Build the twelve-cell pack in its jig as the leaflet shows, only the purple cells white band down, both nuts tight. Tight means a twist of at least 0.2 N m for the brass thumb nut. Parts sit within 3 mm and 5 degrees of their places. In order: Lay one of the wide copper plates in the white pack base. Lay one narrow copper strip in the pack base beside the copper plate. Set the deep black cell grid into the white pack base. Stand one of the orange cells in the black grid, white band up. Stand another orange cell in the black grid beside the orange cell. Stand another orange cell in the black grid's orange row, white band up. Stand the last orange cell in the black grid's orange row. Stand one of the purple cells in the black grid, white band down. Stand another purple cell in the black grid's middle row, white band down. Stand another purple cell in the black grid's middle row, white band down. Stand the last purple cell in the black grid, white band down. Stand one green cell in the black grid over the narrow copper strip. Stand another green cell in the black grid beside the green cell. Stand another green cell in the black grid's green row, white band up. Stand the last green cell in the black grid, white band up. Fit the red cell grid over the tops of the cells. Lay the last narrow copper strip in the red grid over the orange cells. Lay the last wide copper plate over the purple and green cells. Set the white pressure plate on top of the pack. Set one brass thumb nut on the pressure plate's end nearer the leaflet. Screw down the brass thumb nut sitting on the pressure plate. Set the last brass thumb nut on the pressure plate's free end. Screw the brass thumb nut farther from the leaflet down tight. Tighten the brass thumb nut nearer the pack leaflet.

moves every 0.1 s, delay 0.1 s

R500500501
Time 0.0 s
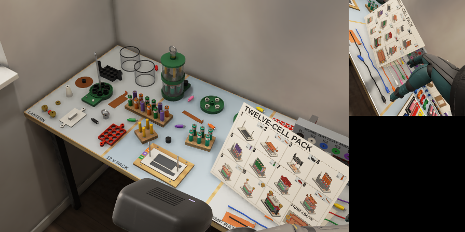C544 R615738388500600500523500597080t513490603i518589604m503590605e534698355

R500498501
R500492501e500493500
R501484501e500484500
R501475501e500476500
R501468500e501472500
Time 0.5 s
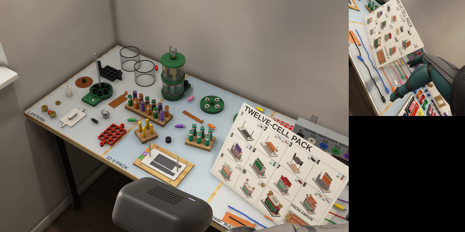C544 R615735388500600500523500597080t513490603i518589604m503590605e534694355

R500467500e501471500
R500467500e500471500
R500470501e500471500
R500471501e500471500
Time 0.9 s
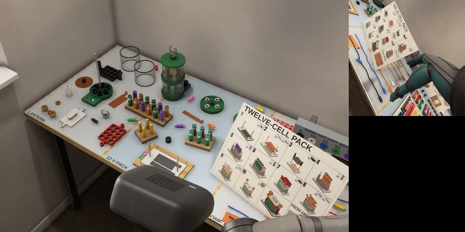C544 R615726388500600500523500597080t513490603i518589604m503590605e535688355

R501471501e500471500
R501471501e500471500
R501471501e500471500
R500472501e500471500
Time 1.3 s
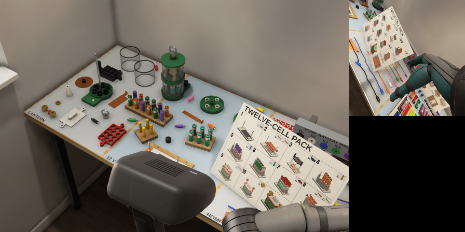C544 R615717388500600500523500597080t513490603i518589604m503590605e535678355

R500474501e499471500
R500480501e499473500
hold
hold
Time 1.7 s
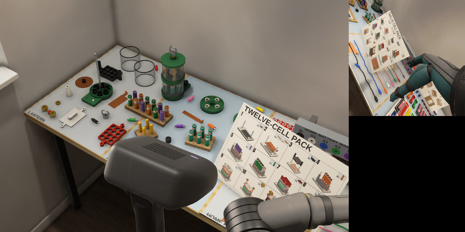C544 R615709388500600500523500597080t513490603i518589604m503590605e535669355

hold
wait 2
Rm500499500
Ri498500500m500484499
Ri496500500m500463488
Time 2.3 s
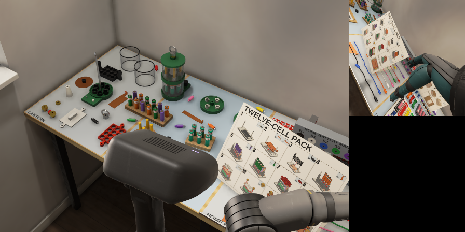C544 R615708388500600500523500597080t513490603i518589604m503589605e534667355

Ri496500500m501452468
Ri497500500m502463463
Rm501483472
Rm501496487
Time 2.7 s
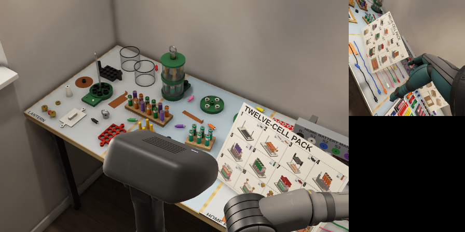C544 R615708388500600500523500597062t513490603i514589604m504541578e534667355

Rm500498494
Rm500500496
R497503509t500506501i500495501m500500497
R491509521t500509500i499490498
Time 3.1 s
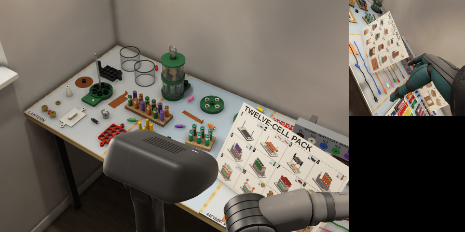C544 R615708388500600500523500597060t513489603i513589604m505536564e534667355

R483517535t500512495i500488494
R476524546500501500500t500513489i500487487
R470528551t500511488i500491490
R467530553t500509499i500493499m500500499
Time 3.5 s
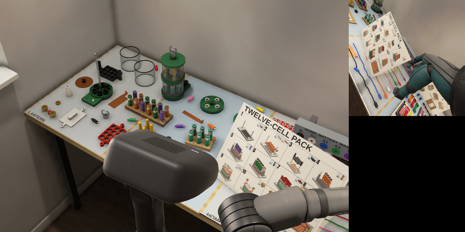C544 R611712396500600500523500597039t513503600i513574599m505537563e531667355

R464531551500501500500t500500497i500500498m501500500
R462532549500501500500t500502498i500499499m501500500
R459533546500502500500t500510496i501490495m500500498
R456534543t500499498i500500498m499500500
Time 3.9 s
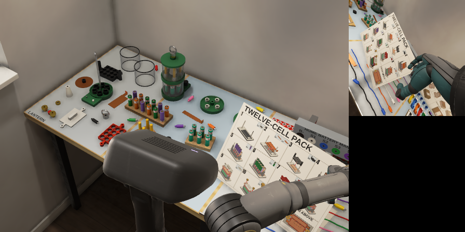C544 R600722412500600500524500597031t513509594i513569593m506537562e525668355

R453535539t500501498i500499498
R451535535500501500500t500495498i500506500m500500501e482504498
R449535530500501500500i500503500e481505497
R447536526500502500500e481505496
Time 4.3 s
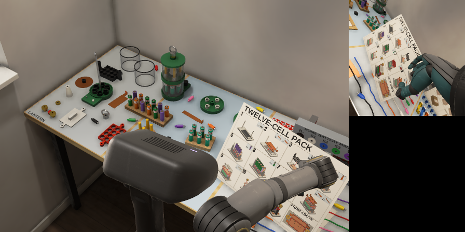C544 R583734426500600500526500597028t513511591i513567591m505537562e519669354

R445536521e481505493
R443535516e481506492
R445533511500501501500
R449530507
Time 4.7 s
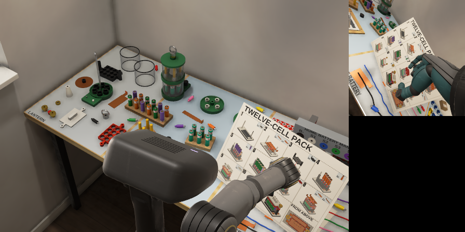C544 R568744432500600500528500596030t513510591i513569591m505537562e514670352

R457526504
R465521501
R476514500
R486507500500500500500
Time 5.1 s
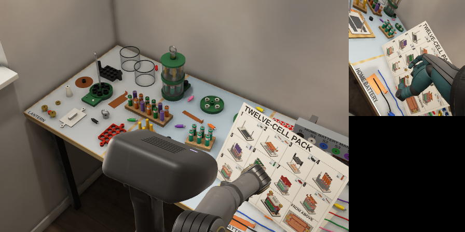C544 R553753434500600500528500596030t513510591i513569591m505537562e510672349

hold
hold
hold
hold
